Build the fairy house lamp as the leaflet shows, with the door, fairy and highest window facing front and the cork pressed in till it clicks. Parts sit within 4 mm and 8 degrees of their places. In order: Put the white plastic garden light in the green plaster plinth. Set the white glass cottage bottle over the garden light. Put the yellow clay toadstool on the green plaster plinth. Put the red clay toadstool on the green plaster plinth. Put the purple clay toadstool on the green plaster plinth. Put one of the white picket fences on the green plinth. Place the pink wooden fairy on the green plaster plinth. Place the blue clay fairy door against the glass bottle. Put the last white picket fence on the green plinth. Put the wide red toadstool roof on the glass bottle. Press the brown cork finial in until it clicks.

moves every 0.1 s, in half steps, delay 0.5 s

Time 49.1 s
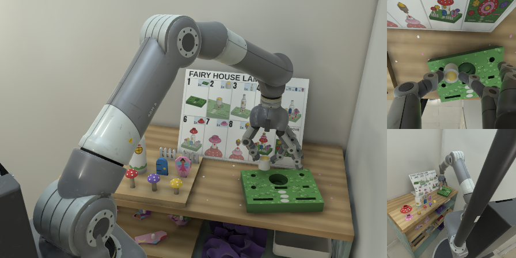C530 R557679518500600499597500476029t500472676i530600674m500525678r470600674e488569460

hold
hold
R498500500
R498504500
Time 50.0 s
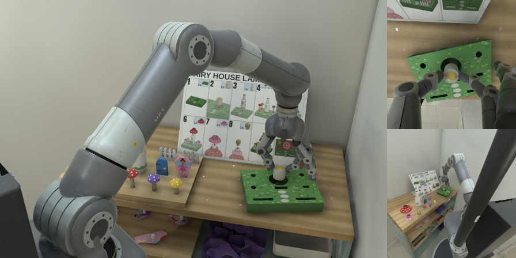C530 R563683514500600499597500475029t500472676i530595676m500525678r470595676e492572459

R500510498
R500508498
R500508500
R500510500
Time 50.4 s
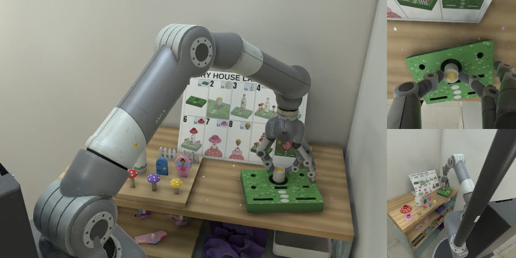C530 R563686514499600499597501476029t500472676i530595676m500525678r470595676e493573460

R500510500
R500510500
R500510500
R500508500
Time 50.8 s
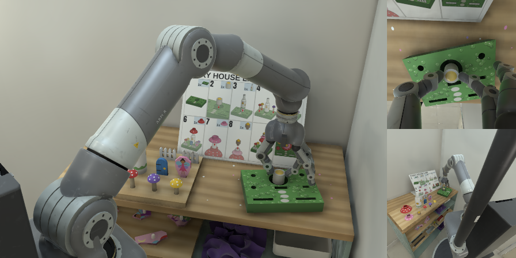C530 R563688513499600499597500476029t500472676i530595676m500525678r470595676e493574460

R500504498
hold
hold
hold
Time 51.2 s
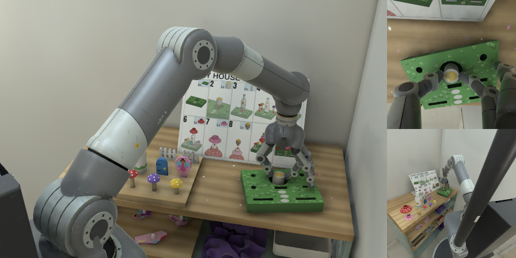C530 R563690514499600499597501475029t500472676i530595676m500525678r470595676e494575461

R500502500t500507498m500489497
Rt500501500m500499500
Rt500498500m500501500
Rt500497500m500502500
Rt500495500m500502499
Rt500491500i500508496m500508499r500508496
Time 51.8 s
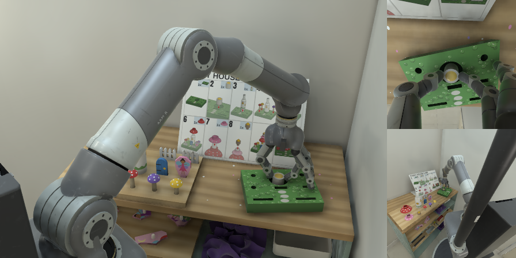C530 R563691513499600499597501476029t500472676i530595676m500525678r470595676e494575461

R498488500t500481500i500517491m500517500r500517491
R490470503t500480500i500517490m500516500r500517490
R462452507500504500500t500490500i500516489m500509500r500516489
R431442513500506500500t500499500i500514490m500502500r500514490
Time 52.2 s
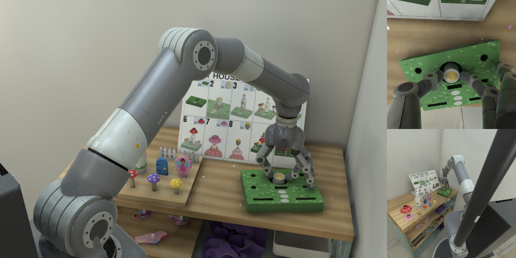C530 R563691513499600499597501475034t500470675i530595676m500528678r470595676e494575461

R407438516500508500500
R393438519498510500500i500506495r500506495
R387440520498512500500i500502498r500502498
R385442520498514500500i500502498r500502498
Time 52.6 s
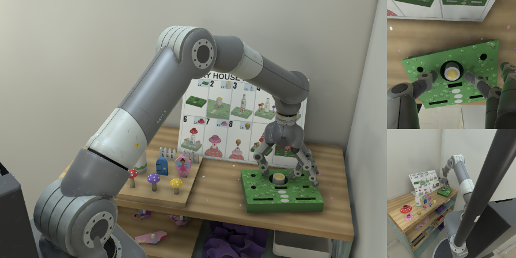C530 R561686514499600499597501475066t500453676i530611667m500543678r470611667e490571460

R385444520498514500500i500504496r500504496
R385446522498512500500
R383446522498514500500
R383446520498514500500
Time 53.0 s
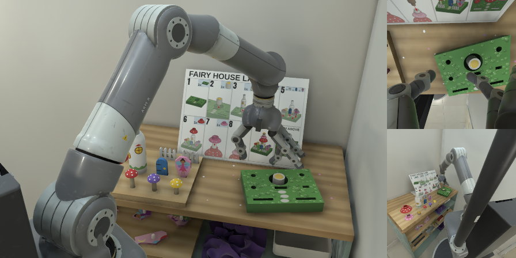C530 R540673518500600500595500468066t500454676i530623659m500543678r470623659e474558456

R383446520500514500500i500503497r500503497
R385446522500514500500
R385446522498512500500i500503497r500504496
R383448522498512500500
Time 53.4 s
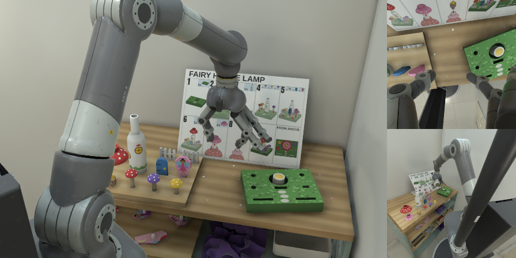C530 R514661522501600500591499458065t500454676i530622659m500543678r470622659e459549449

R381454520498512500500r500503497
R383462520498510500500
R395480519498508500500i500503497
R411500516500506500500
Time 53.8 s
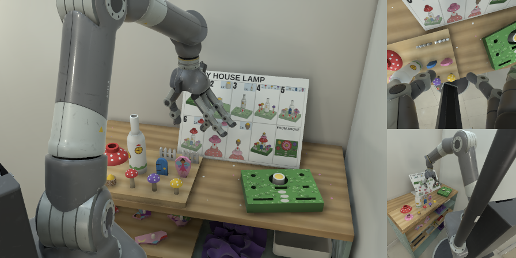C530 R489648527502600500585498448065t500454676i530621660m500543678r470621660e449544442

R445516510500504502500r500503497
R478522503500502502500i500503497
R496516502
Ri500503497r500503497
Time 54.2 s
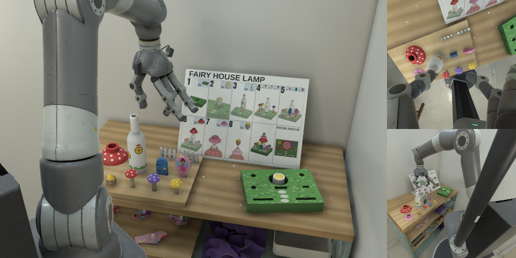C530 R463639531503600499581497441065t500454676i530621660m500543678r470621661e441542440

R500500498500500500500i500503497
Ri500506494r500503497
R502502500i500507494r500506494
R500514500
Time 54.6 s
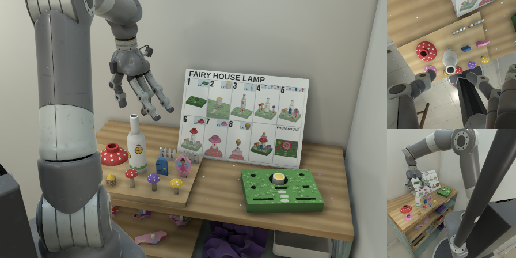C530 R452642533503600498579497438065t500454676i530619662m500543678r470619662e439543441

R500528500i500505496
R502542500i500502498
R502552500500502500500i500501499
R500558500
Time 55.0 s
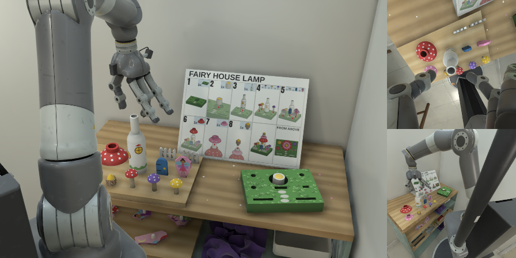C530 R452643533503600498579497438065t500454676i530618663m500543678r470618663e439543441

R500562500
R500560500
R500556498
R500544500
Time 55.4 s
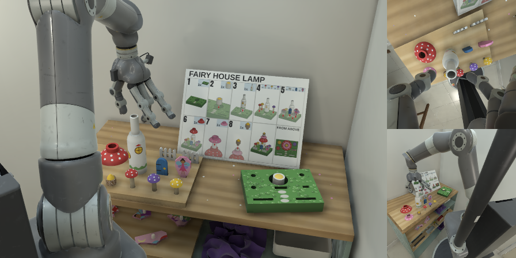C530 R453650533503600498579497438065t500454676i530624658m500543678r470619662e439544444

R500532500
R500516500
hold
hold
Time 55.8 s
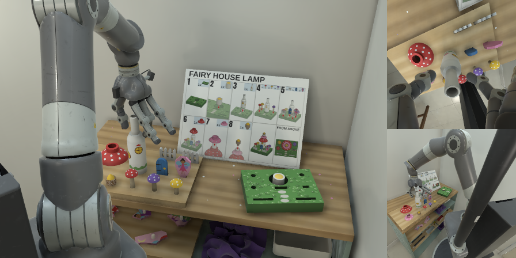C530 R452664533502600498578497438065t500454676i530625657m500543678r470619662e439547450

hold
hold
R500502498t500505500m500495500
hold
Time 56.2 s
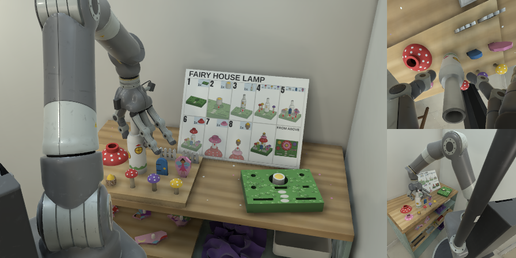C530 R452670533503600498578497438065t500454676i530625657m500543678r470619662e439549451

Rt500505500m500495500
Rt500505500m500495500
Rt500505500m500495500
Rt500505500m500495500
Rt500504499i500499500m500493499
R502498500t500515497i500496503m500477494r500503498
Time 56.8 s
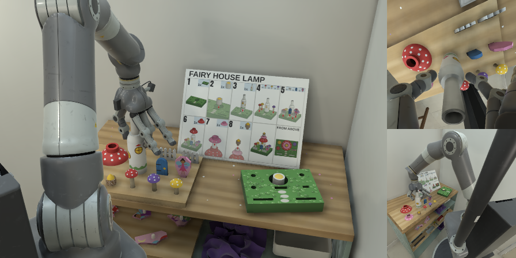C530 R452670533503600498578497438058t500458676i530625657m500539678r470619662e439549451

R502490500t500525492i500493506m500463486r500499501
R502474500t500528491i500492506m500459483r500495504
R506450500500502500500t500529491i500492506m500458483r500492506
R516430497500504500500i500492506r500492506
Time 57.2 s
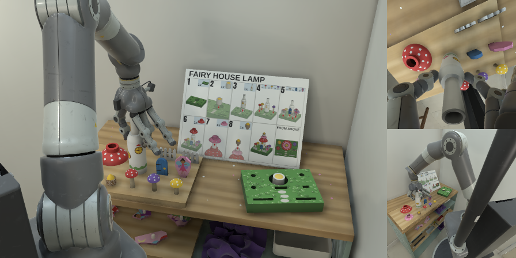C530 R452670533503600498578497438051t500461676i530624657m500536678r470619662e439549451

R540418493500506500500i500492505r500494504
R567416487500508500500i500492505r500494504
R595436484500508500500i500492505r500495503
R613460480498510500500i500492505r500495503
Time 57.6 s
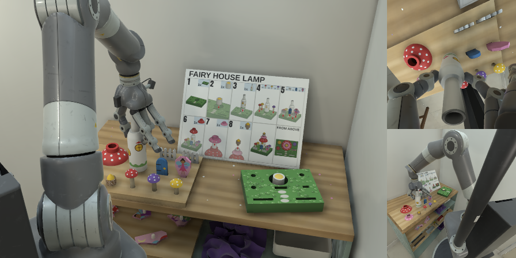C530 R453664533503600498578497437048t500463675i530615664m500534678r470615665e439547449

R621482480498512500500i500492504r500496502
R623498480500512500500i500492504r500496502
R623508478500512500500i500494503r500496502
R625512478500512500500r500496502
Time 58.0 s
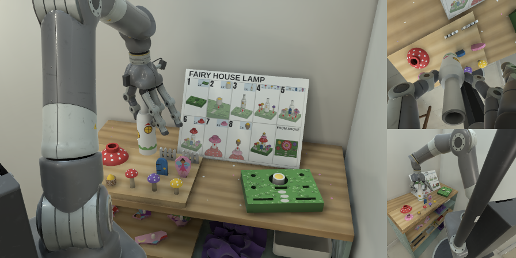C530 R467647531503600499574497433048t500463675i530606670m500534678r470608670e443543442

R623514478500512500500r500496502
R623514478500512498500
R623514478500512498500r500497501
R621514478500512500500
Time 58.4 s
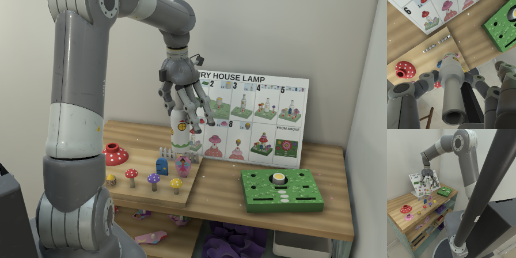C530 R494646526502600498568497426048t500463675i530596675m500534678r470602673e451545444

R623516478502512500500r500497501
R621518478502510498500
R611520481500508498500
R597520483500508498500
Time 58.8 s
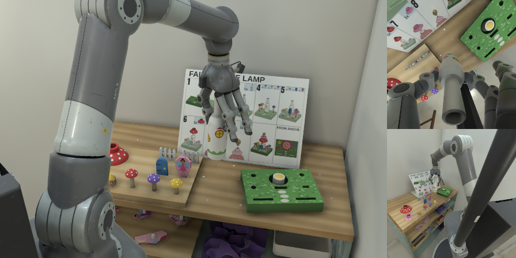C530 R522650521501600497561497421048t500463675i530595676m500534678r470598675e461550450

R577520487502506498500
R557520488502504498500
R534518494
R516514499
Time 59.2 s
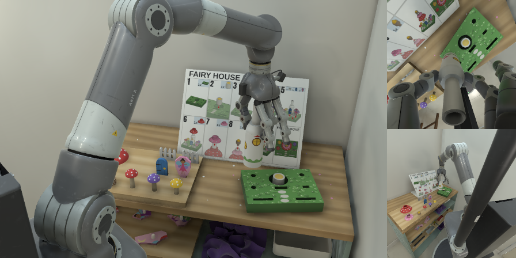C530 R549654516501600497554497416048t500463675i530595676m500534678r470596676e475559457

R506506498
hold
R500498500
hold
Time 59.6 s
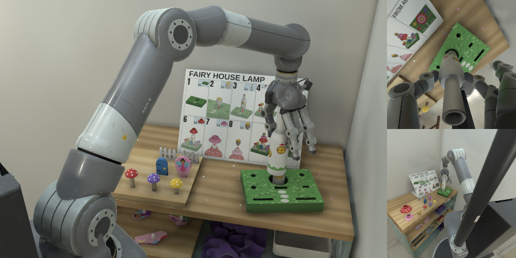C530 R562659514501600497552497414048t500463675i530595676m500534678r470596676e484566459

hold
hold
R498500498
R498504498
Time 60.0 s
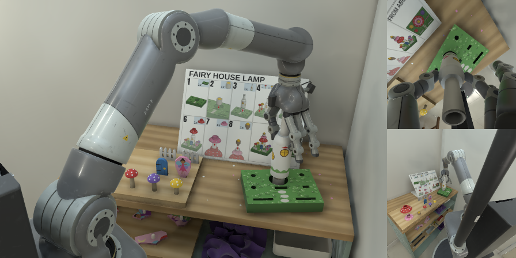C530 R563660514502600497552497414048t500463675i530595676m500534678r470596676e484566459

R498508498
R498510498
R498510500
R500508500500500498500
R500508500
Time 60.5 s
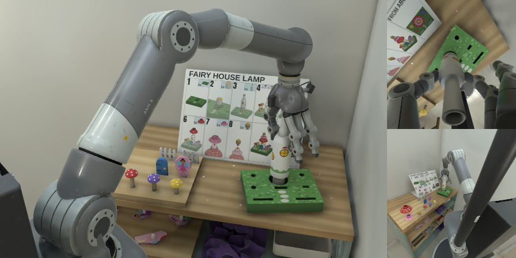C530 R563660513502600497552497414048t500463675i530595676m500534678r470596676e484566459

R500508500
R500510498
R500510498
R500508500
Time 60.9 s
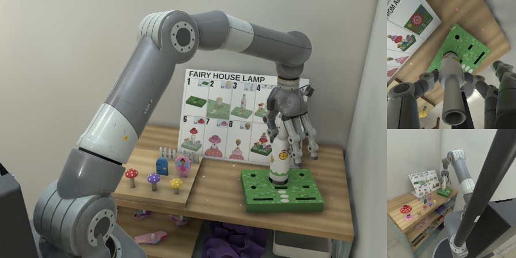C530 R563663513502600497552496414048t500463675i530595676m500534678r470596676e484566460

R500508500
R500508500
R500508500
R500508500
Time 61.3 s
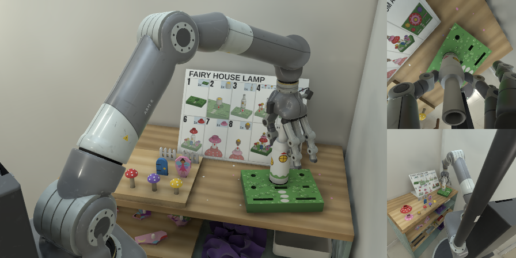C530 R562665513502600497552496414048t500463675i530595676m500534678r470596676e484567460

R500510500
R500510500
R500510500
R500506498
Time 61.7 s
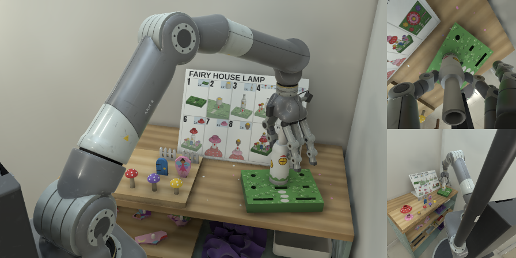C530 R563668513502600497551496414048t500463675i530595676m500534678r470596676e485567461

R498502498
hold
hold
Rt500523494m500465488
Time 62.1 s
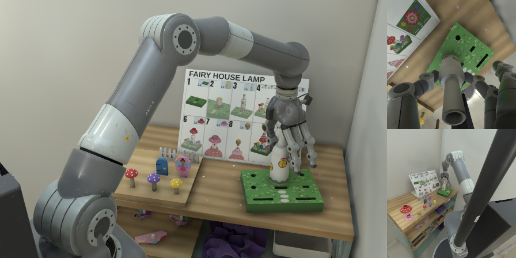C530 R563670514503600497552496414048t500463675i530595676m500534678r470596676e485568461

Rt500509498m500486497
Rt500499500m500501500
Rt500498500m500502500
Rt500497500m500502500
R500500500t500496500m500503500
R500486500t500495500i500513493m500504500r500513493
R500470500i500519489r500519489
R496452498t500498500i500519488r500520488
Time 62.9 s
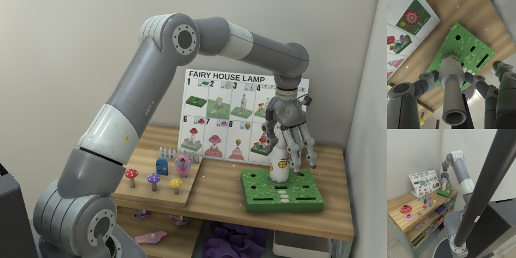C530 R562670513503600497551496414051t500462676i530595676m500537678r470596676e485568461

R486446499i500516489r500516489
R453456493500502500500i500512491r500511492
R417474490i500508494
R391494485500504500500i500504496r500503497
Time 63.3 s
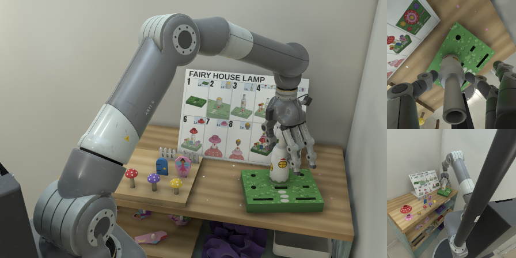C530 R562668513503600497552496414059t500458676i530601673m500540678r470602673e484567460

R379514484498506502500
R377526484498506502500i500501499r500503497
R379532484498506500500i500503497r500504496
R379534482498506500500i500503497
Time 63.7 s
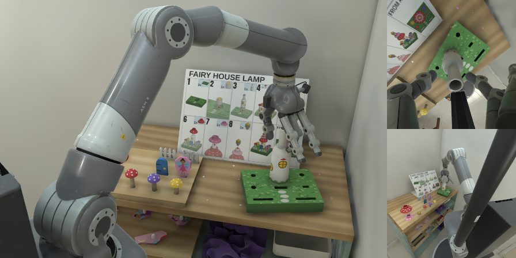C530 R555659512503600497551496414061t500457675i530621660m500541678r470623659e476559456

R379536484498506502500i500504496r500505496
R381540484498504502500r500503497
R383542484498504502500i500505496r500503497
R397542487500504502500r500501499
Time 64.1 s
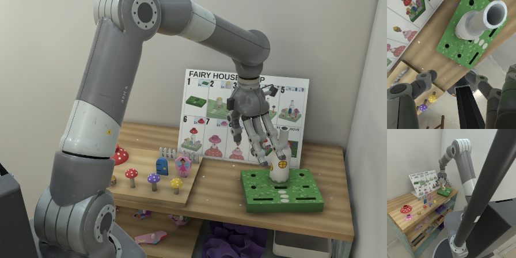C530 R528662509502600497547497412061t500457675i530621660m500541678r470621660e461549448

R415540490500504500500
R445534492
R472526496
R490514499
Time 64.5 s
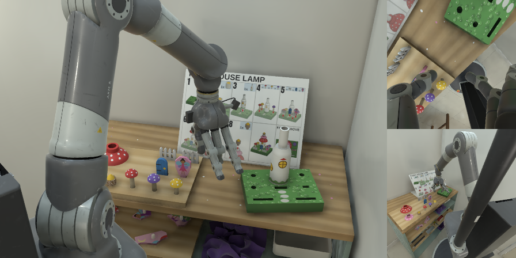C530 R501671505502600496543496410061t500457675i530621660m500541678r470624658e451544442

hold
hold
hold
R500506500t500504500m500496500
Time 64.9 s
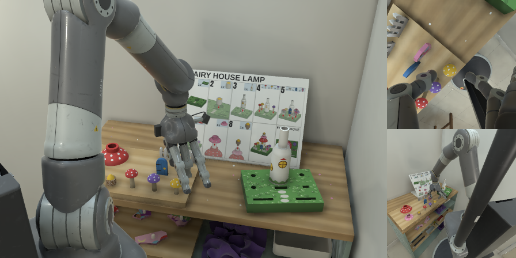C530 R485679503502600496541496409061t500457675i530625657m500541678r470625657e447544443

R500512498t500505500m500495500
R500518498m500495500
R502522500t500505500m500496500
R502524500t500503500i500499501m500495499r500499501
R500524500t500509499i500496503m500486497r500494505
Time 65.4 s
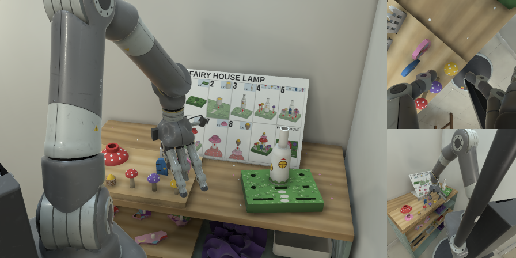C530 R485680503502600496541496409061t500457675i530625657m500541678r470625657e447544443

R500520500t500502500i500499500m500497500r500499500
R500514500i500501499m500503501r500501499
Rt500498501
R500502498
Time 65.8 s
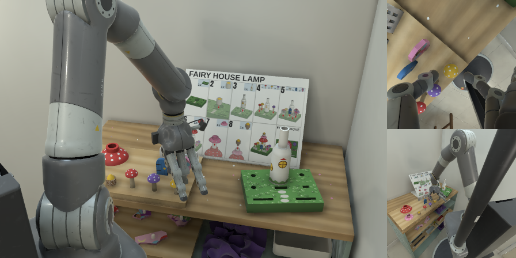C530 R485685503502600496541496409050t500462676i530625657m500536678r470625657e448546446

hold
hold
R500500500t500505500m500496500
R500502500
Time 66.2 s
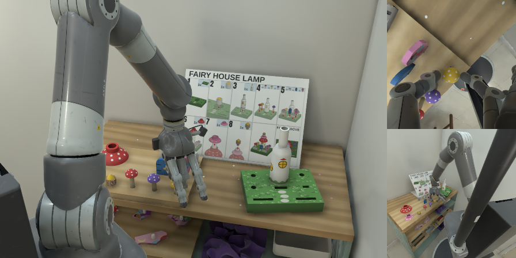C530 R485689503502600496541496409043t500465675i530624657m500532678r470624658e448547449

Rt500506500m500495500
Rt500506500m500495500
Rt500506500m500496500
R500496500t500501500m500499500
R500484500t500504498i500497502m500492498r500498502
